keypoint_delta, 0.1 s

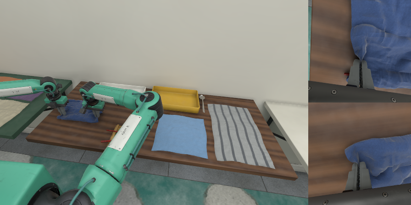R -322 674 714, -4 99 16, -99 -5 9, 3. L -536 683 732, 6 100 2, 99 -6 -9, 3. Base. Camera 698, 2 62 78, 100 -4 0

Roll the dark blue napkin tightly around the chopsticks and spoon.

R504494490498498512489496512 L495491489512497515503499516 B500500500
